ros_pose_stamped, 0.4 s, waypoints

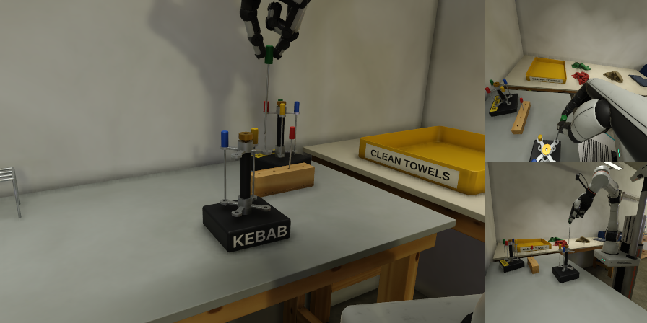R 544 213 398, 39 0 -92, 1 -100 0, 1, tips 22 51 176, 22 83 178, 10 64 89, -15 61 80, -31 59 72. Camera -236 371 417, 95 -13 -30, -14 -99 1
pose: {position: {x: 0.5442, y: 0.2127, z: 0.3977}, orientation: {x: -0.979, y: -0.003, z: -0.202, w: 0.002}}
gripper: {position: 0.0014}
thumb: {thumb_x: 0.0217, thumb_y: 0.0511, thumb_z: 0.1762}
index: {index_x: 0.0223, index_y: 0.0833, index_z: 0.1782}
middle: {middle_x: 0.0097, middle_y: 0.0643, middle_z: 0.0893}
ring: {ring_x: -0.0146, ring_y: 0.0607, ring_z: 0.0797}
little: {little_x: -0.0311, little_y: 0.0595, little_z: 0.0723}

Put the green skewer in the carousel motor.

pose: {position: {x: 0.4923, y: 0.2697, z: 0.3839}, orientation: {x: -0.978, y: 0.083, z: -0.193, w: -0.019}}
gripper: {position: 0.0000}
thumb: {thumb_x: 0.0226, thumb_y: 0.0597, thumb_z: 0.1739}
index: {index_x: 0.0237, index_y: 0.0742, index_z: 0.1753}
middle: {middle_x: 0.0096, middle_y: 0.0637, middle_z: 0.0896}
ring: {ring_x: -0.0150, ring_y: 0.0612, ring_z: 0.0793}
little: {little_x: -0.0301, little_y: 0.0589, little_z: 0.0727}
